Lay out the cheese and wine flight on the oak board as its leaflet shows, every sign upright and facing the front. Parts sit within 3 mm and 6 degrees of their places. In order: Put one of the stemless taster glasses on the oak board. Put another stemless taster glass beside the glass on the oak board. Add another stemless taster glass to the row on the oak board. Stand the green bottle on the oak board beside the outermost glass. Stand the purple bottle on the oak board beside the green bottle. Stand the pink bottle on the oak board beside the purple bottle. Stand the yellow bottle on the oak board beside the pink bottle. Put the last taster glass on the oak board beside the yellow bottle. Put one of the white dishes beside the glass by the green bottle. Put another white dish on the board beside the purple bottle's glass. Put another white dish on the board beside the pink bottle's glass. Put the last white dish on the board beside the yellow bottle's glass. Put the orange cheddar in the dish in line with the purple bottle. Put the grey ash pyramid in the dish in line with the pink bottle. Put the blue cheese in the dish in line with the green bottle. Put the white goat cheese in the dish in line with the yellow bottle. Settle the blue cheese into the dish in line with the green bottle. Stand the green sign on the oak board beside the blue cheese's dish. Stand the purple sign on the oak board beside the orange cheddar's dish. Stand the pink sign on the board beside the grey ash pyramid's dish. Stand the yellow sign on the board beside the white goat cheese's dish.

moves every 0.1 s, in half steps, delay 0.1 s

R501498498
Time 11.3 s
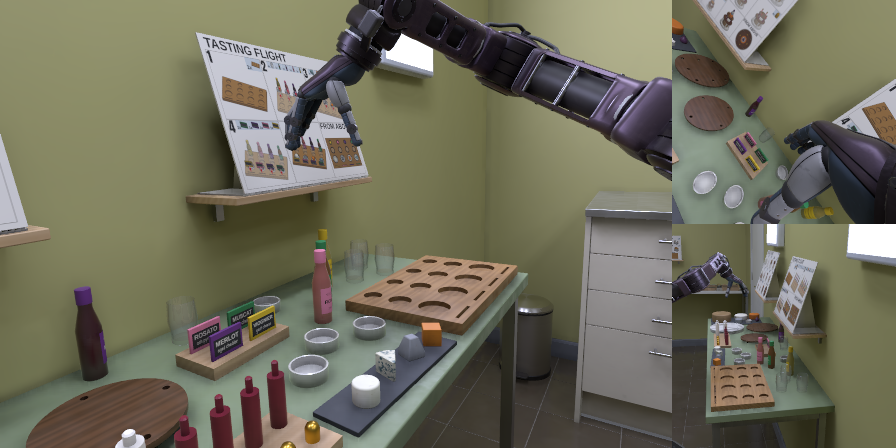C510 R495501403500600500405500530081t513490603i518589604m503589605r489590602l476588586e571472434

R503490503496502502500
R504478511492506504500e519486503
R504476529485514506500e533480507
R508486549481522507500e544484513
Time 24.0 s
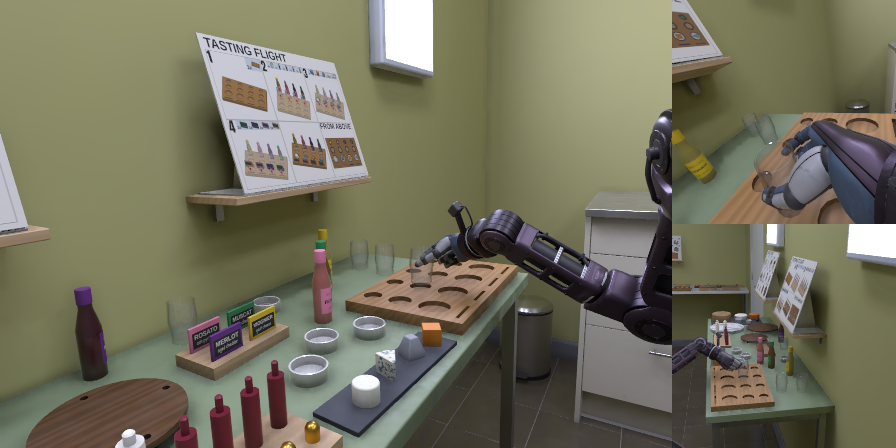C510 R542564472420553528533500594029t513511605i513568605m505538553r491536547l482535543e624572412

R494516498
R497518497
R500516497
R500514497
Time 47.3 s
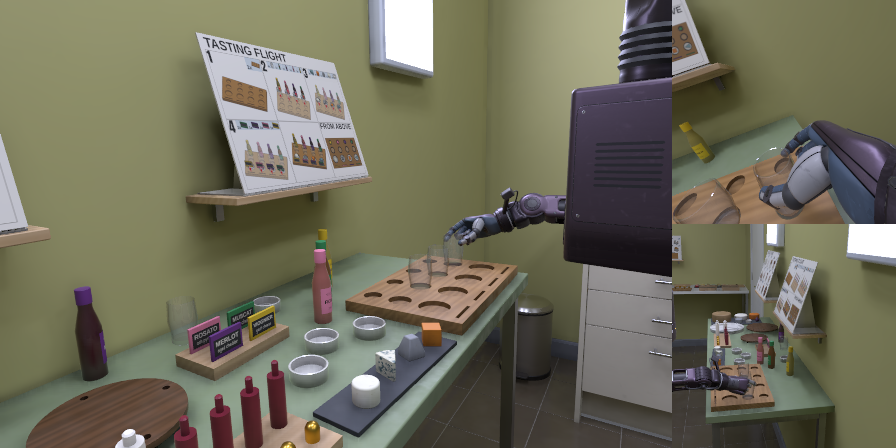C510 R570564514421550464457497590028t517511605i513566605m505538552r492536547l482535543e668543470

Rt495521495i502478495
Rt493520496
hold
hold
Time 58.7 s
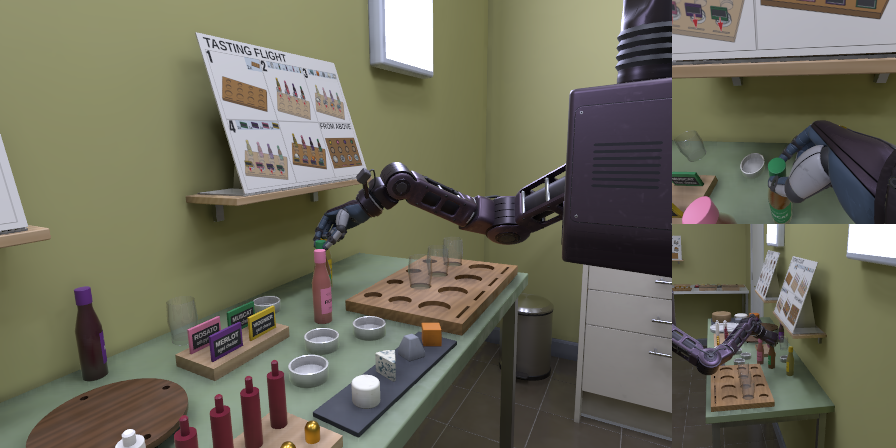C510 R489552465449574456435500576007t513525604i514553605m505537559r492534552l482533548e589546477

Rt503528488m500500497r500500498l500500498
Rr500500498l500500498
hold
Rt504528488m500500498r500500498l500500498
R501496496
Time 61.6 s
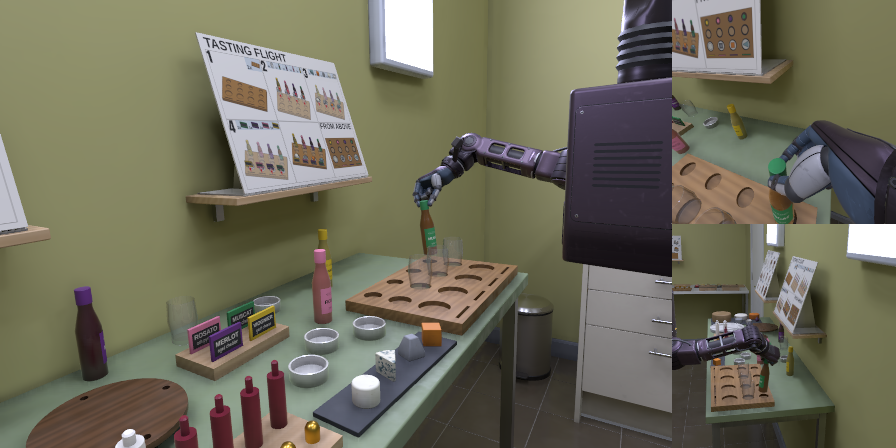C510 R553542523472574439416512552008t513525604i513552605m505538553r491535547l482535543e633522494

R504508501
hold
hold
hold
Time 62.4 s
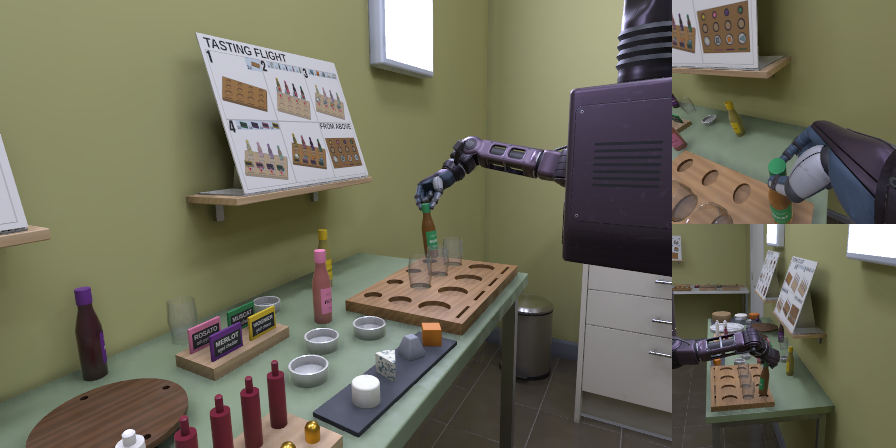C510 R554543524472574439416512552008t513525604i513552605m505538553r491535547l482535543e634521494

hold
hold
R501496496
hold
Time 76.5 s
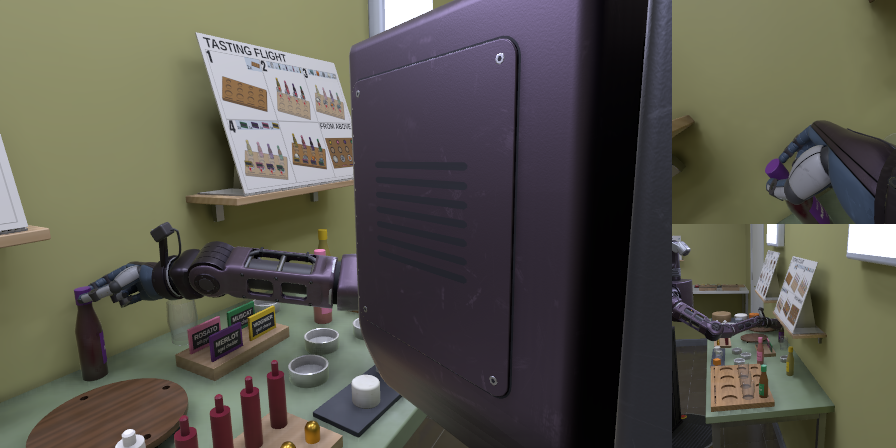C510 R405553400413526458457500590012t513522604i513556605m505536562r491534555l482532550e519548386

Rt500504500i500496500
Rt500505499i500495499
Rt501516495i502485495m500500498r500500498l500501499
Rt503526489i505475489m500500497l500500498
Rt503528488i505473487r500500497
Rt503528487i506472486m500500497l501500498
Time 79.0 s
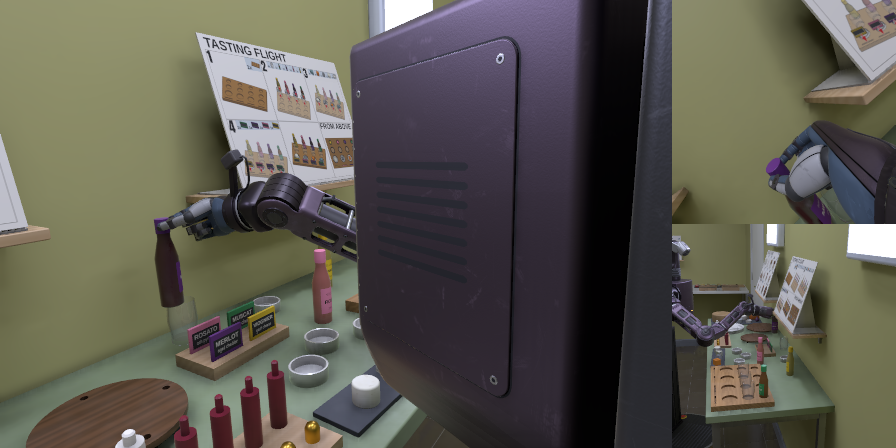C510 R437527414405526481480500598007t512526604i513553605m506538552r492534548l482534543e545548399

R606458543498526499500e571490518
R602462547497526501500e571488516
R599464553497528501500e565486513
R598468559497530501500e562484511
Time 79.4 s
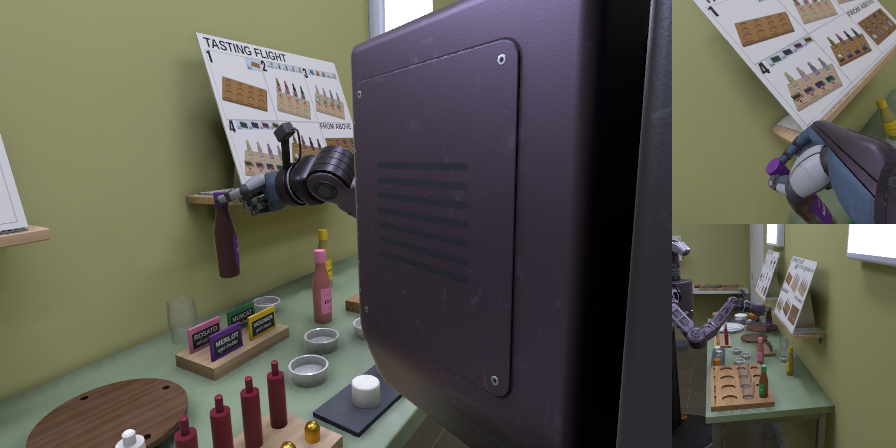C510 R458519423403526497497501600007t512526604i513553605m506538552r492534548l482534543e558546402

R595472564498532499500e559486508
R591476569498532499500e555484506
R589482572497534501500e550486503
R587486576497538501500e547488501
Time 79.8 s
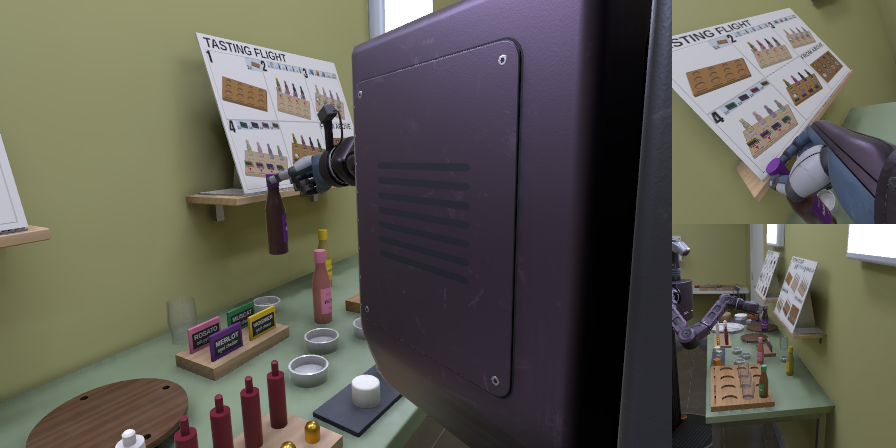C510 R477514437405526517519503598007t512526604i513553605m506538552r492534548l482534543e569543404

R589496577497540501500e539492498
R584502577497540501500e531496496
R583510576497542501500e525500495
R581514575497544501500e521500495
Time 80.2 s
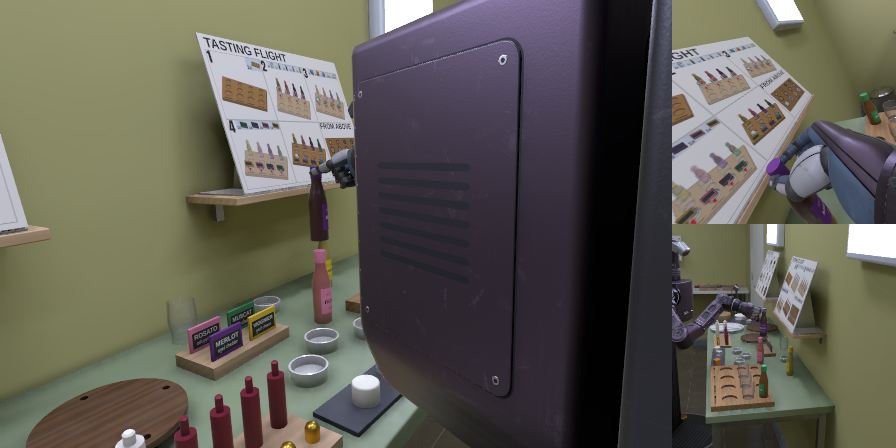C510 R494514454412526541543505590007t512526604i513553605m506538552r492534548l482534543e576542403

R578520571497544501500e516502495
R577524568499544502500e504512493
R576528568499544502500
R575530565499544502500
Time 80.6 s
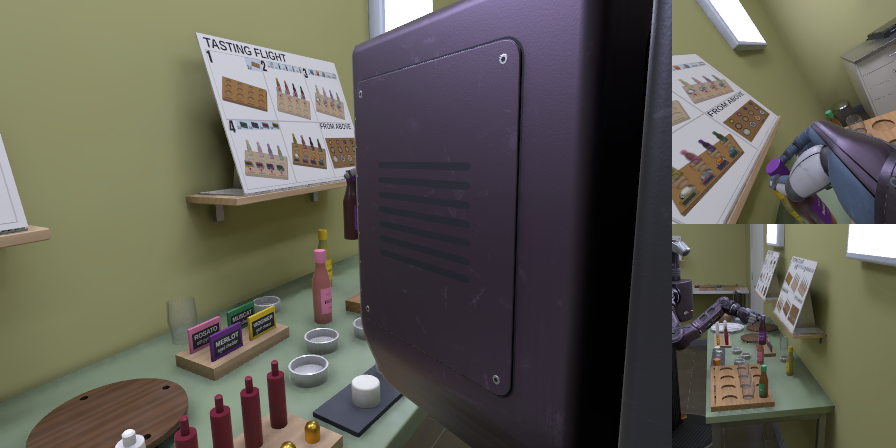C510 R511518469428526564568507573007t512526604i513553605m506538552r492534548l482534543e578543402

R573530564499544502500
R572532561499544502500
R572534561499544502500t506528488r500501499l500501499e472514497
R571538563499542502500e454526493
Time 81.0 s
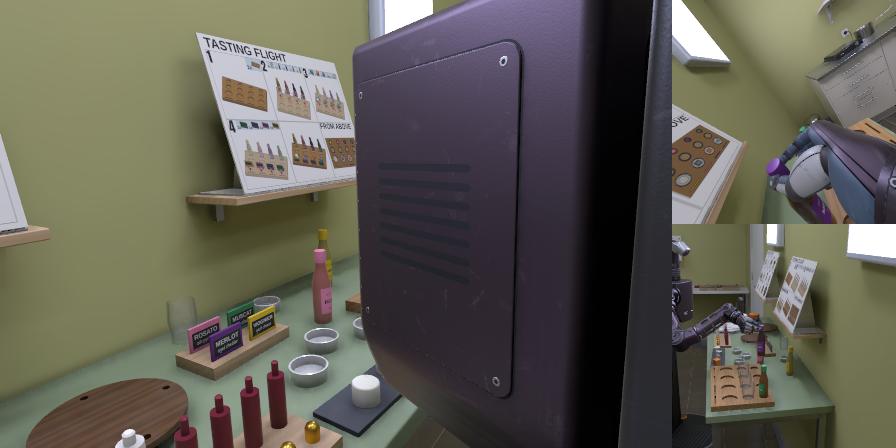C510 R526525483449525582586509551007t512526604i513553605m506538552r492535548l482534543e575546401

R566546560499540502500e438532489
R557552556499538502500e429530489
R546554546499532502500e433522491
R537552537499526502500e441514492
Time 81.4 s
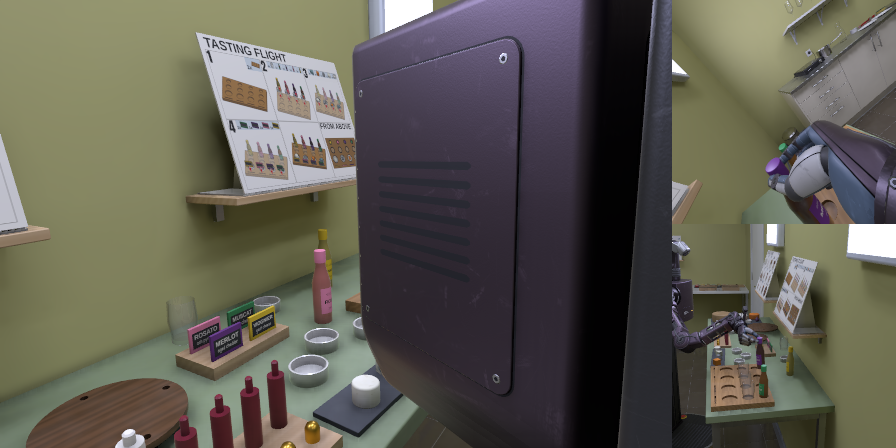C510 R540534495471526592596511527007t513526604i513553605m506538552r492535547l482535543e563551399

R524542523499516502500e454510493
R513534514500510500500
R504522505502506501500
R500514500
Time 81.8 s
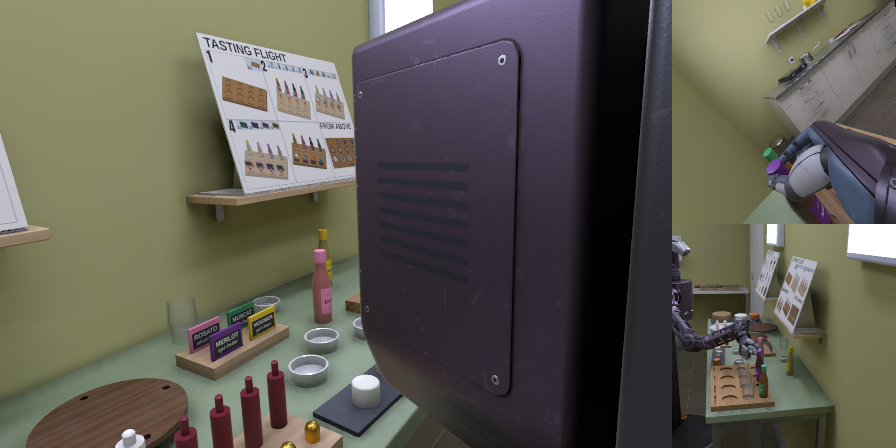C510 R545542500481526595598511517007t514526604i513553605m506538552r492535547l482535543e557552398

hold
hold
hold
hold
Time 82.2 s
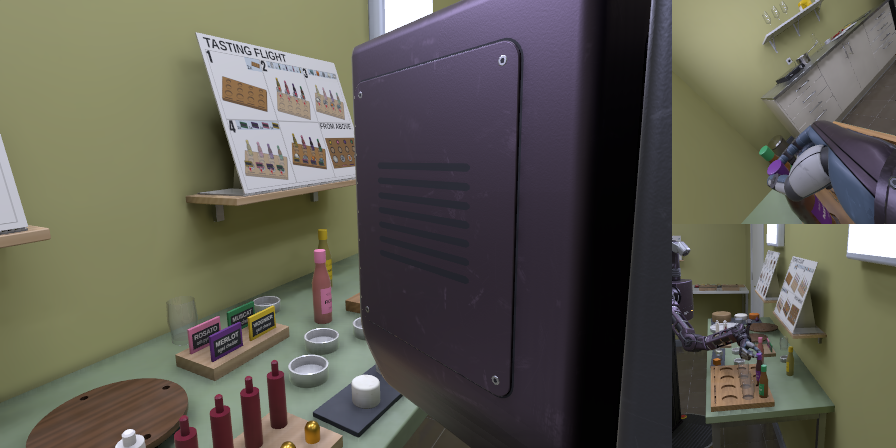C510 R545544501482525595598512516007t514526604i513553605m506538552r492535547l482535543e557553398

hold
Rt503528488r500501500
hold
hold
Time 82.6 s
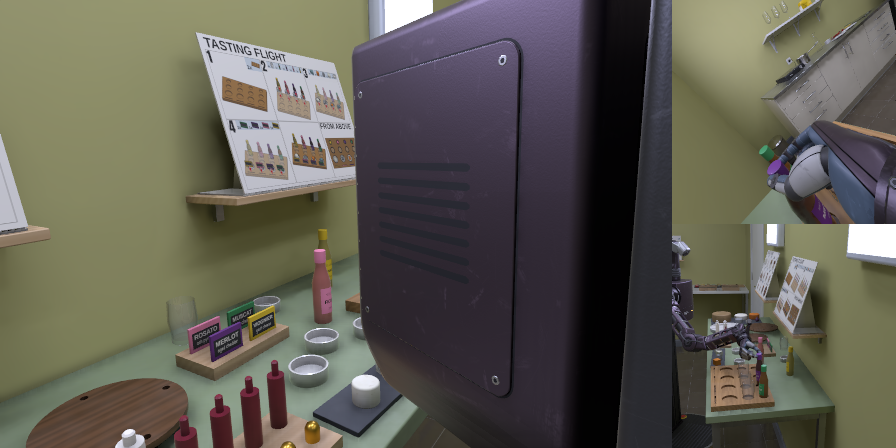C510 R545544501482525595598512516007t513526604i513553605m506538552r492536547l482535543e557553398

hold
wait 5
R499500497
R499502497
R499506497
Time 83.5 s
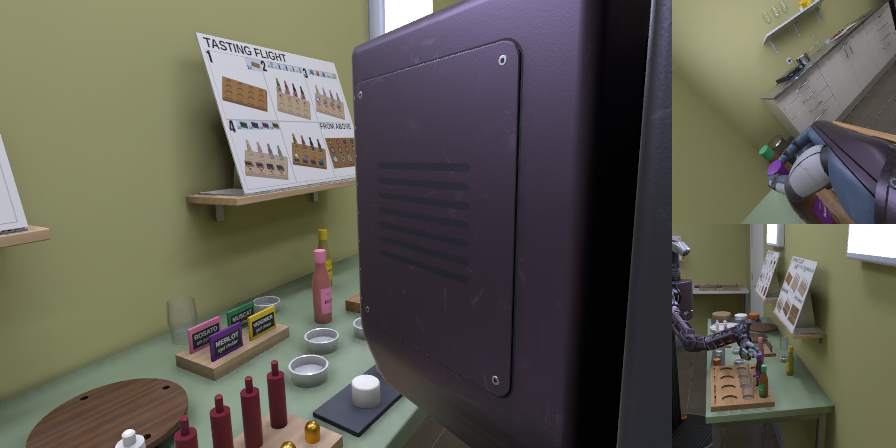C510 R545544501482525595598512516007t513526604i513553605m506538552r492536547l482535543e557553398

R501506498
R504506497
R504504497501500498500
R497502496500500496500
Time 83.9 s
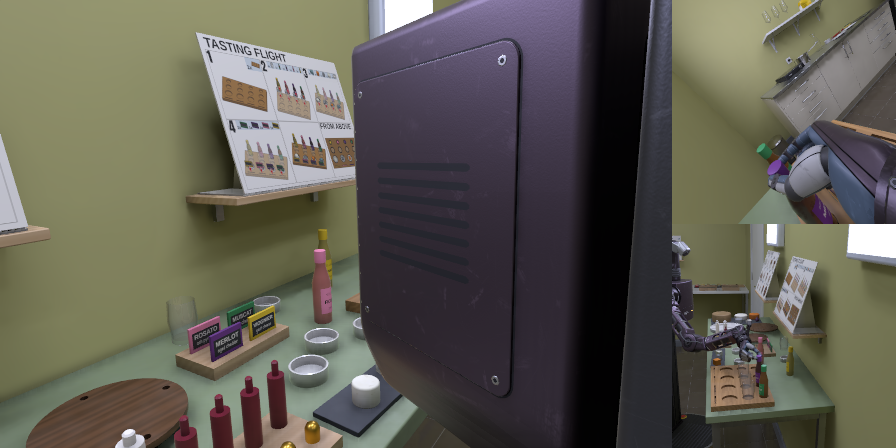C510 R546546501482526595598511516007t513526604i513553605m506538552r492536547l482535543e557553397

R494502495501502494500
R488502492503502490500
R487502491502502487500
R486502493501502489500
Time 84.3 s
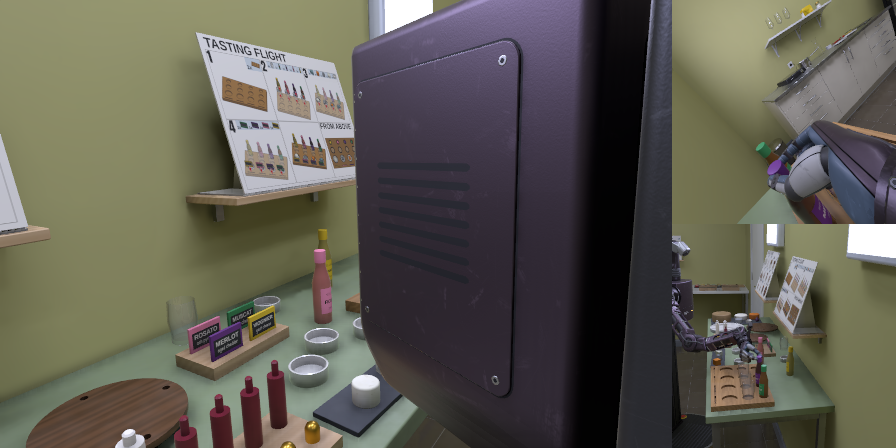C510 R544547500484526595599505515007t513526604i513553605m506538552r492536547l482535543e556554397

R488500494501502489500
R490500493
R494500495502500496500
R496500495501500498500
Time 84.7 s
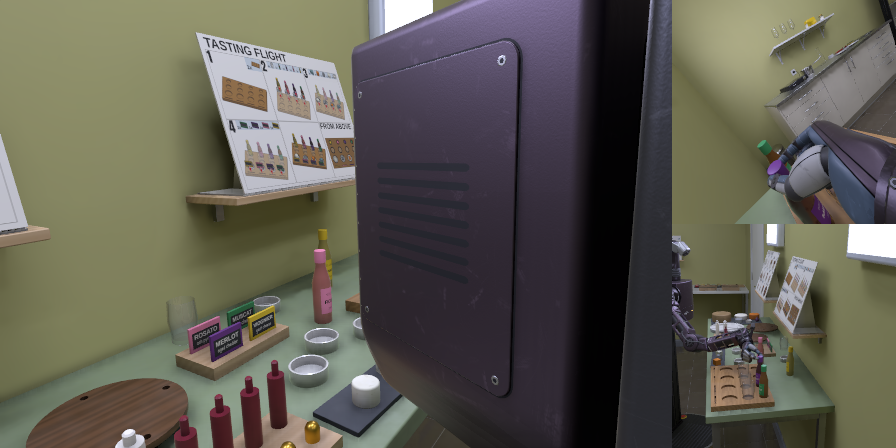C510 R542548500486526596599500514007t513526604i513553605m506538552r492536547l482535543e555554397

hold
hold
R500496496
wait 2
R499498497t501515495i503485495
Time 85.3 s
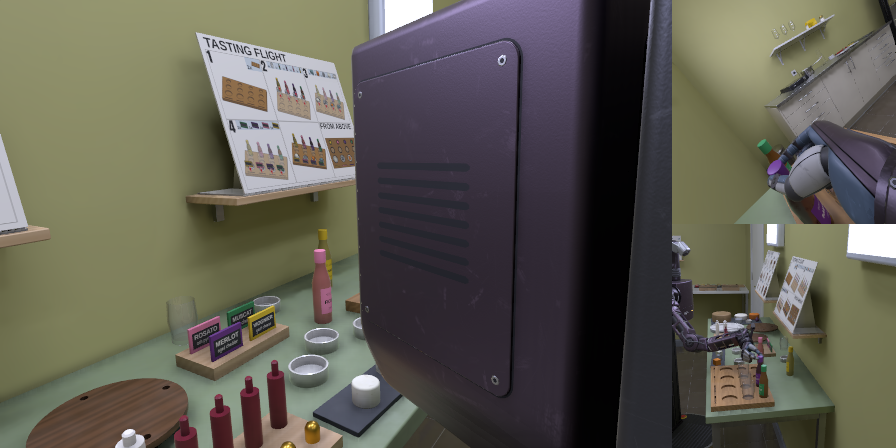C510 R542548499487526596599500514007t513526604i513553605m506538552r492536547l482535543e555554397

R499500497t499500500i500499500
Rt500498500i500502500
R499498493t500496500i499504500
R503492477t500489500i500510500m500499502r500500501l500500501
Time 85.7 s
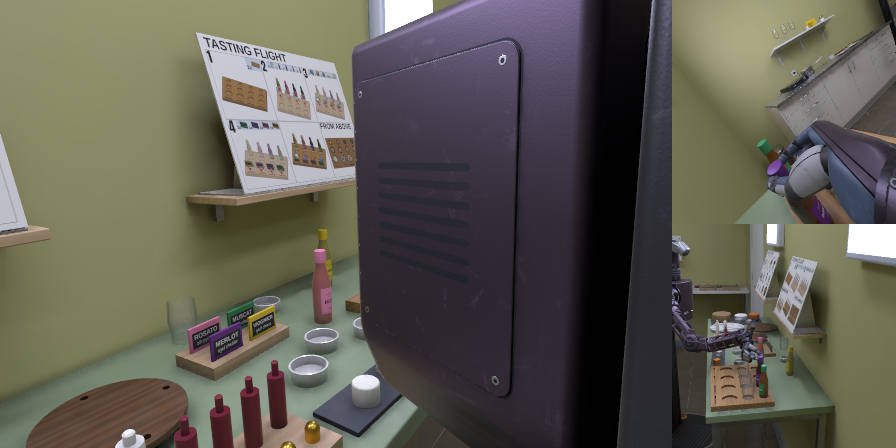C510 R542548499487526596599500514011t513523605i513556605m506538552r492536547l482535543e555554397

R503486459t500488500i500512500m500499506r500497503l501497503e502532474
R494486445500494500500t500492500i500507500m500498506r500498505l500499503e490546459
R480490438500490500500m500499506r500499503l500498505e475552447
R459492425501478498500m500500504r500500502e482556439
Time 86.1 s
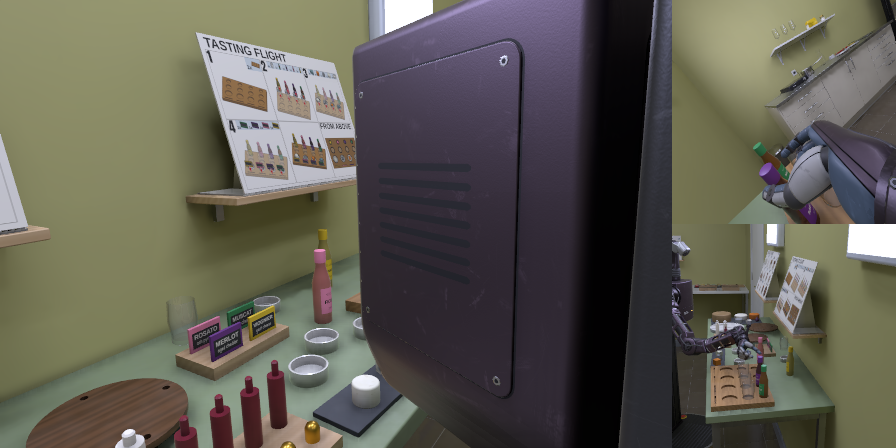C510 R540546488482527595598500519025t513513605i512566605m506535560r492534551l482533547e553562389

R442494415503470499500m500501503r500500502l501499503e499554436
R433496407502462501500t500501500e516550438
R429498406502460501500r500500502l501500501e522542444
R426498406500458500500m500500501l500500501e522534448
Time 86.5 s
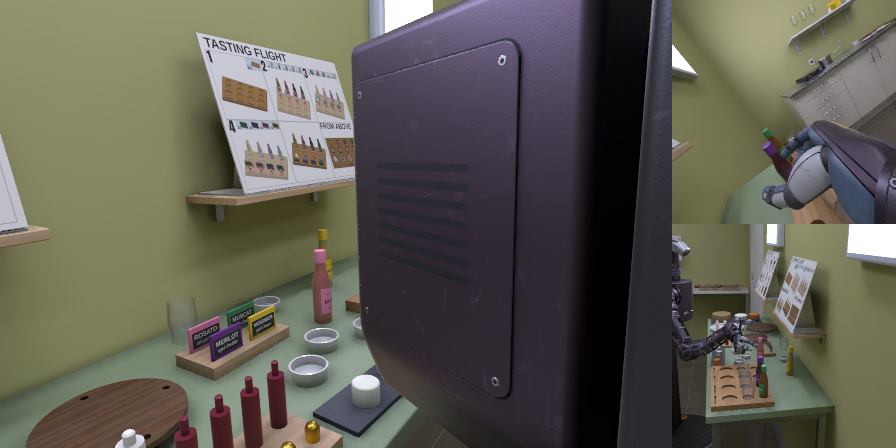C510 R528545473462526589592500540025t513513605i512565605m506536562r492534553l482532549e555572378

R423498405500458500500r500500502e520528452
R422498406500458500500e520524456
R422500406500458500500e520520461
R421502408500458500500e520518465
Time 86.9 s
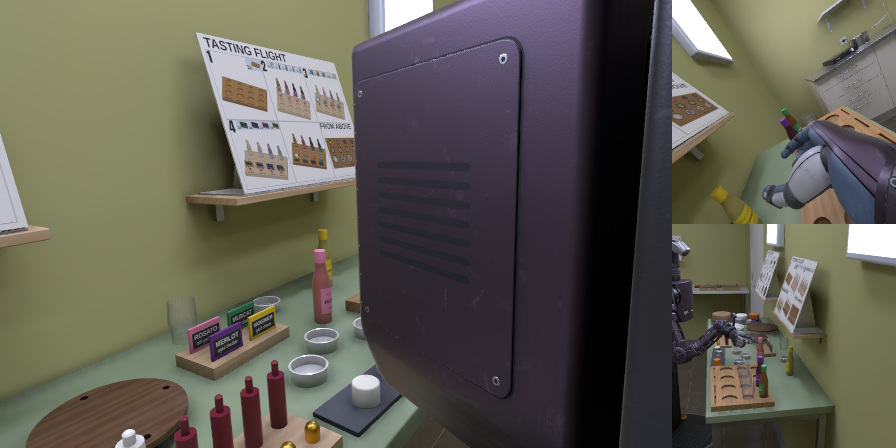C510 R513545454439526575578500563025t513513605i512565605m506536562r492534555l482532550e558577369

R425504410500460500500e518514469
R435510424500464500500
R450516443500472500500
R464524473500480500500
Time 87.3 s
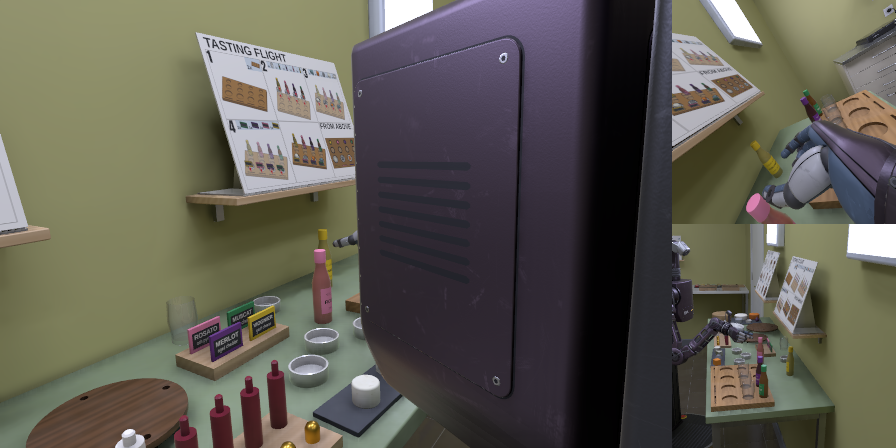C510 R500546439424526559561500579025t513513605i512565605m506536562r492534555l482532550e561579363

R476526494500486500500
R487518504
R495508502
hold
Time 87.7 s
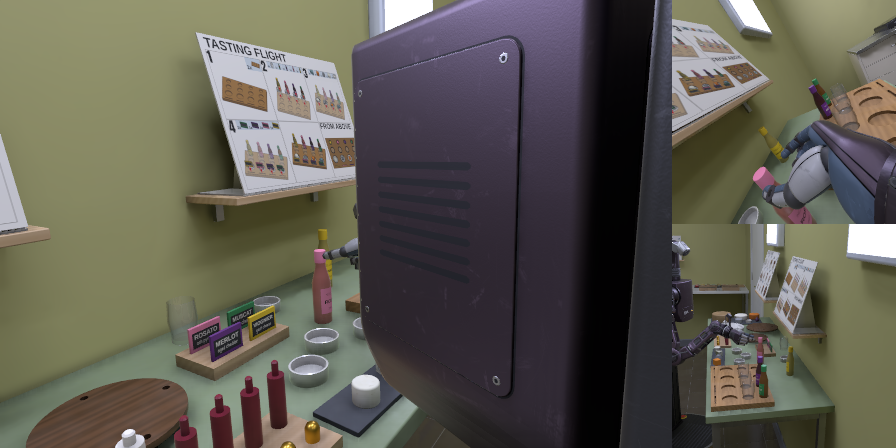C510 R497550438420526554556500583025t513513605i512565605m506536562r492534555l482532550e562579362

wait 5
R498500499
R497500501
hold
hold
hold
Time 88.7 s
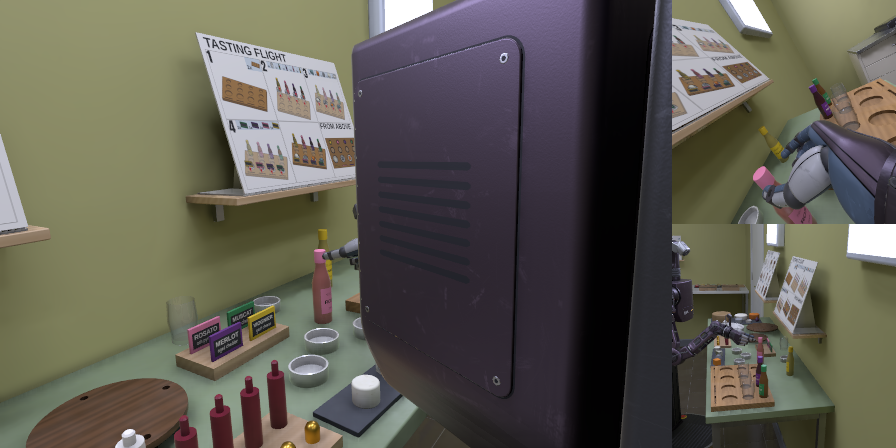C510 R497550439420526554556500583025t513513605i512565605m506536562r492534555l482532550e562579362

R488504505
R478508511e497494519
R471510517e498490530
R471508517e495490527
R475506514e487492516
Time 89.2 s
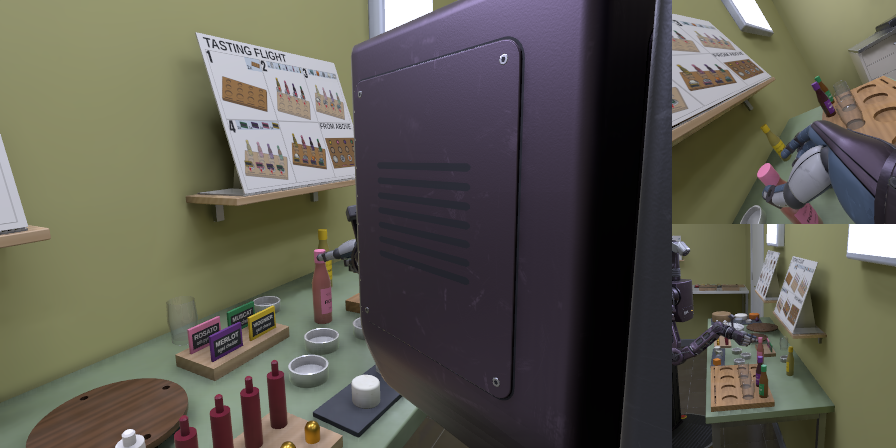C510 R493552441420526554556500583025t513513605i512565605m506536562r492534555l482532550e561578366

R480504508
R489504504
hold
hold
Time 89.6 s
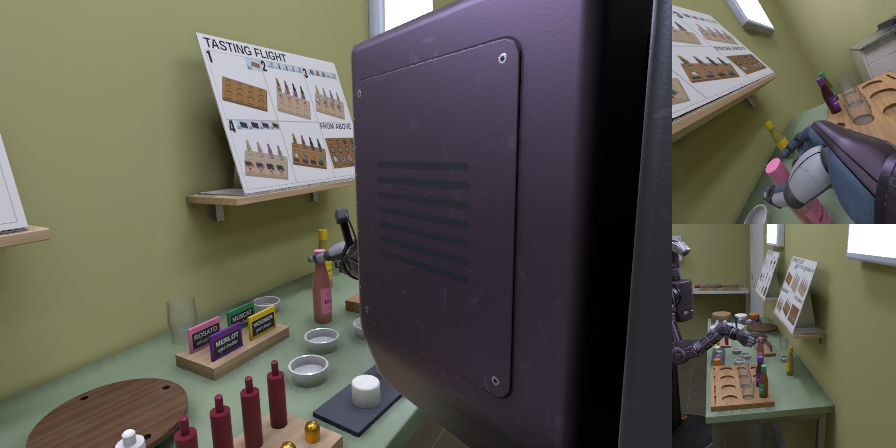C510 R490553443420526554556500583025t513513605i512565605m506536562r492534555l482532550e559577367

hold
Rt500505500i500495500
hold
Rt500505500i500495500
Rt500504500i500494500
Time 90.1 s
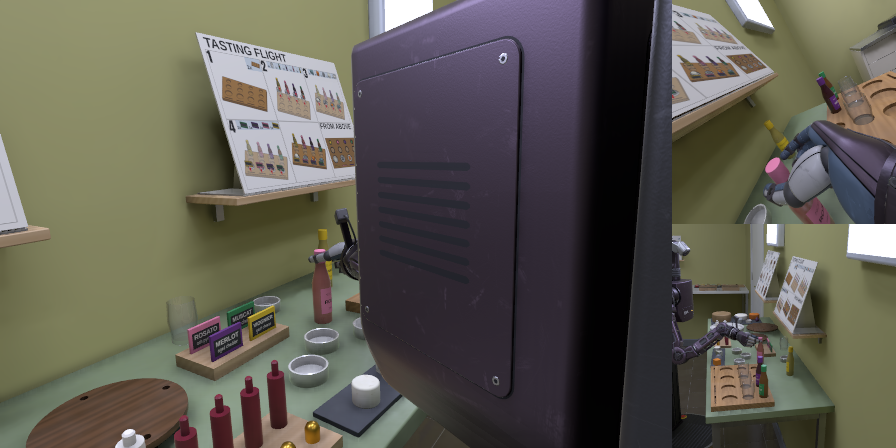C510 R490553443420526554556500583019t513517605i512561605m506536562r492534555l482532550e559577367

Rt500504500i500494500
Rt499504500i500494500
Rt500505500i501494500
R498498499t500505500i501494500
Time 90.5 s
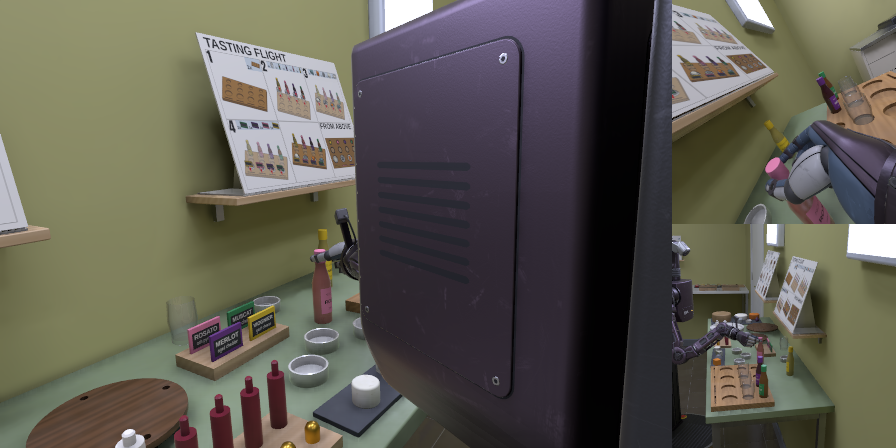C510 R490553443420526554556500583012t513522605i513555606m506536562r492534555l482532550e559577367

Rt500501500i500498500
Rt501511497i502488496m500500499
Rt502522492i503478491m500500497r500500498l500500498
Rt503530487i505472486l501500498
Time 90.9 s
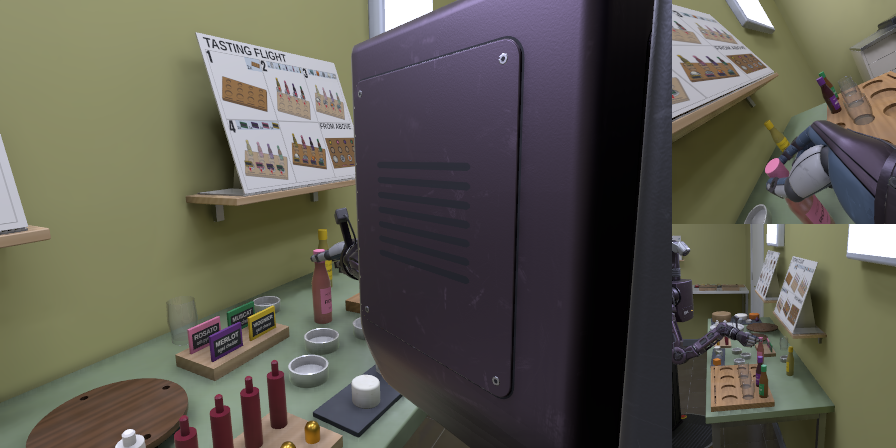C510 R490553443420526554556500583009t513523605i513552606m506536562r492534555l482532550e559577367

Rm500500497r500500498
Rt504529487i506471485m500500497r500500498l501501498
Rr500500498
Rm500500497r500500498l500500498
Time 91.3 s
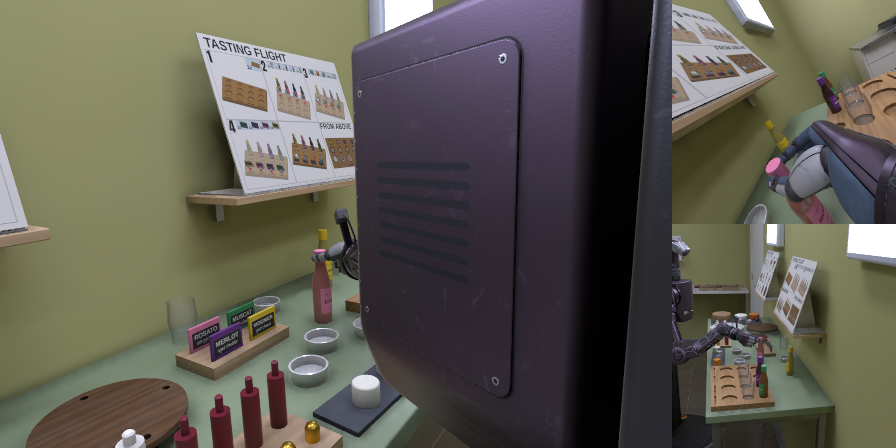C510 R490553443420526554556500583007t512525604i513552605m506537557r492534552l483533547e559577367

hold
Rm500500497r499500498l500500498
R499496497
R499492497
R500484500500502500500m500501498r500501498l500501499
R504476502500504500500
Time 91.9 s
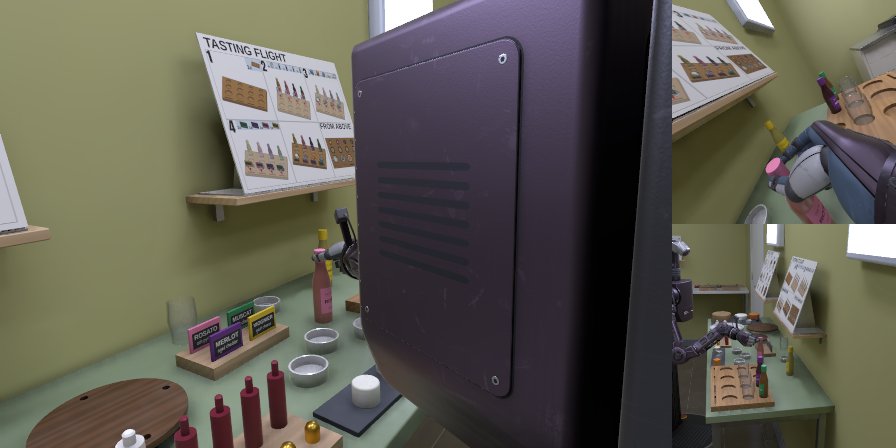C510 R490552443420526554556500583007t512525604i513552605m506537554r491534549l482533545e559577368

R510466507500506500500
R520458514499510502500
R531456527498514504500r500501499l500501499
R542458537496516503500e496482534
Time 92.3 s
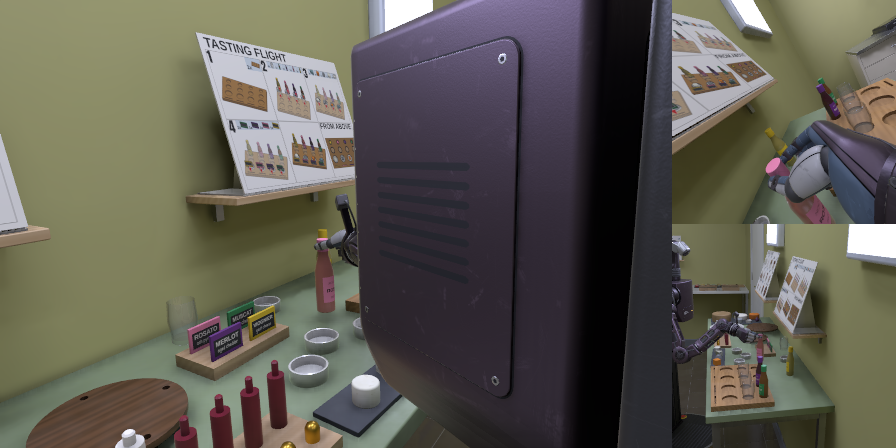C510 R493545446423526558560501580008t512525604i513552605m506538553r492535548l482534544e556575371

R553466550496518503500e506480537
R564474559496522503500e510480534
R572480566496524503500e511482530
R576486568495524504500e514482530
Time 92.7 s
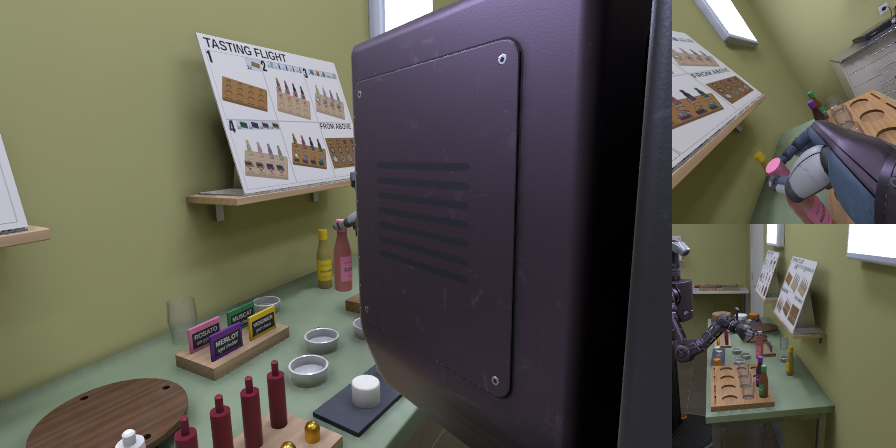C510 R506539459432526568572505570008t512525604i513552605m506538553r492536547l482535543e557571378

R576492568497524505500e515482528
R574496567497524505500
R568502559498522504500
R562506554496520503500
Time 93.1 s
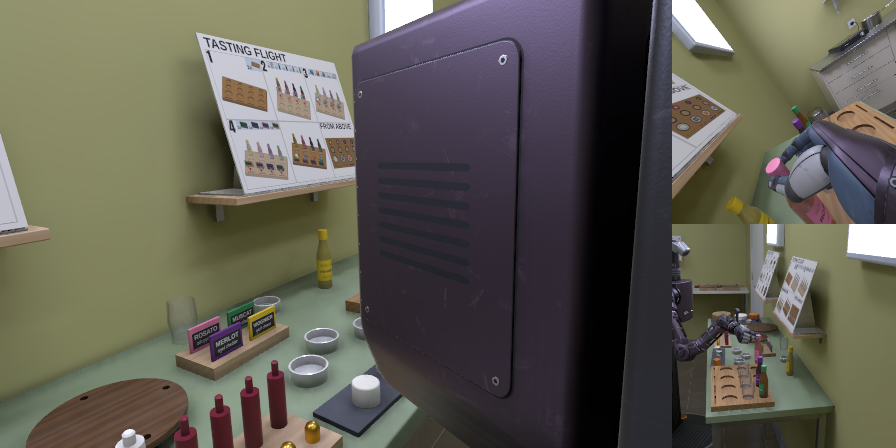C510 R519538471441525577580509559008t512525604i513552605m506538553r492536547l482535543e560568383

R552512544498516504500
R539516533498514504500e509492509
R525516522499510502500
R514514512
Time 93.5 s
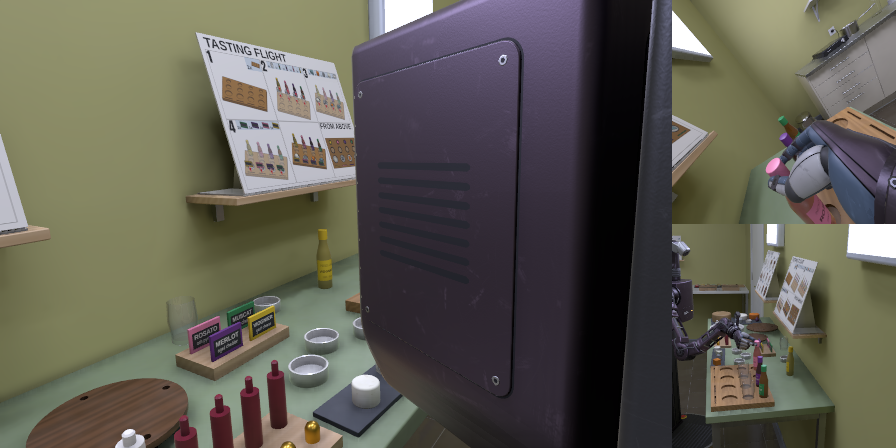C510 R529541480449526582586511550008t512525604i513552605m506538553r492536547l482535543e561566385

R507510504500504500500
R503508499
hold
R499500497
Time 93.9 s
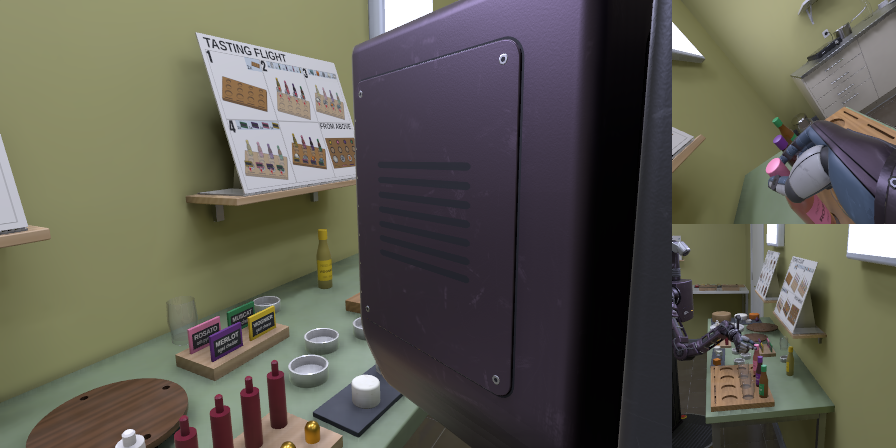C510 R531544481451526583587512548008t512525604i513552605m506538553r492536547l482535543e561567384

hold
hold
hold
hold
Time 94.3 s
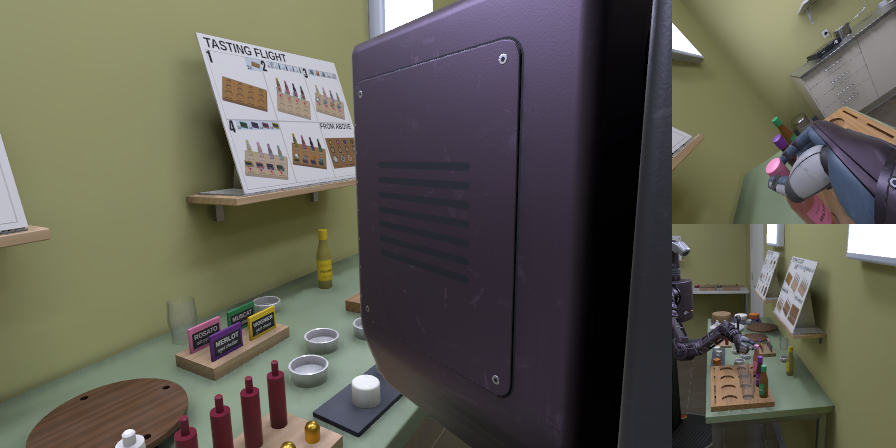C510 R531544481451526583587512548008t512525604i513552605m506538553r492536547l482535543e561567384

hold
hold
hold
R500496496
hold
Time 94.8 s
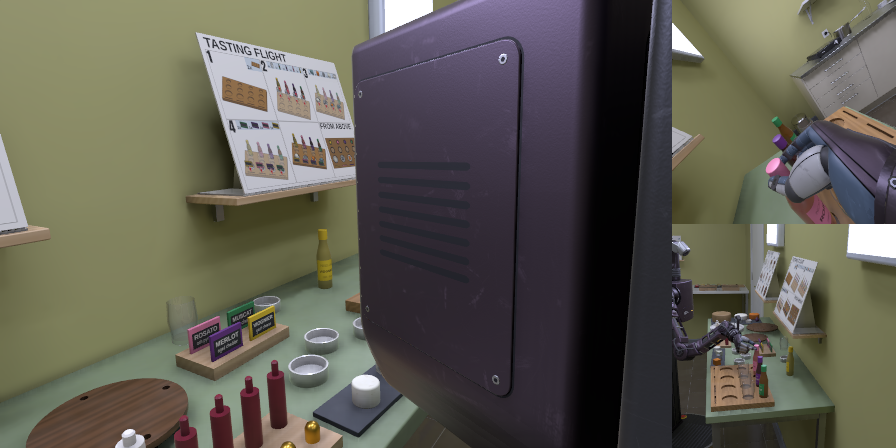C510 R531544481451526583587512548008t512525604i513552605m506538553r492536547l482535543e561567384

hold
hold
R499500497
R499502497t506528488i506471486
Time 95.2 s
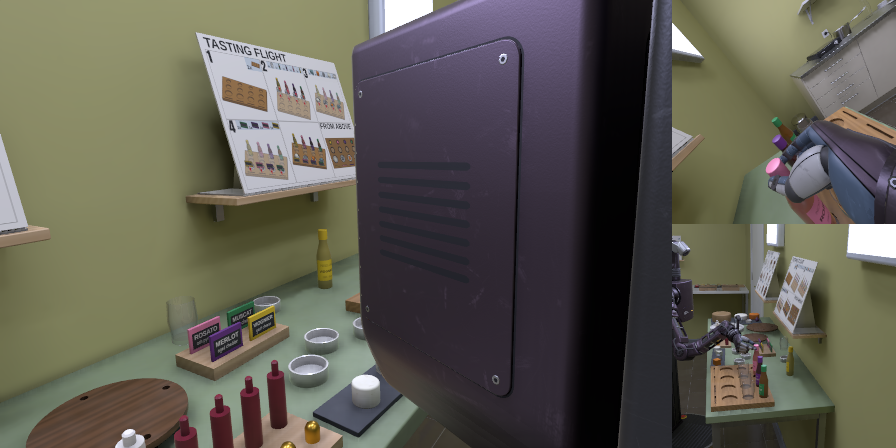C510 R531544481451526583587512548008t512525604i513552605m506538553r492536547l482535543e561567384

R499506497
R498508499
R500510500
R502508501
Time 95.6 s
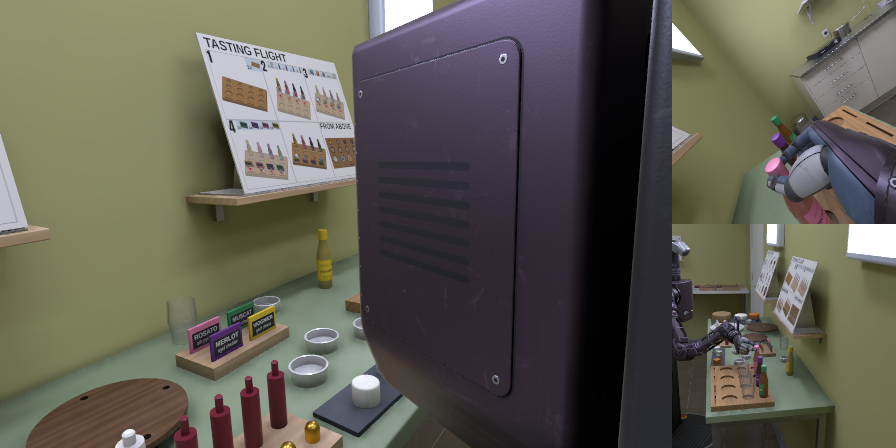C510 R531546481451526583587512548008t514525604i513552606m506538553r492536547l482535543e561567384

R503506499
R503504499501498498500
R499504497502498496500
R496504494503496495500
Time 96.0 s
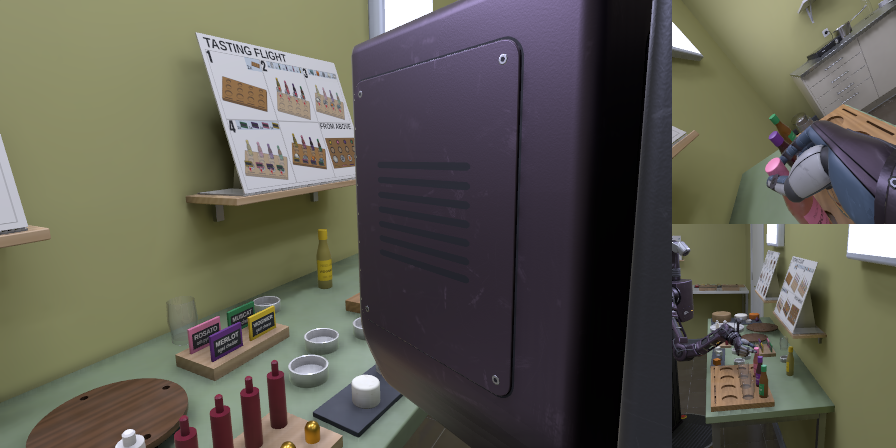C510 R531547482450526583587510549008t514524604i513552606m506538553r492536547l482535543e562568383

R491504491505496494500
R489506490506494492500t502529487
R488508492505494491500
R489508495503494490500
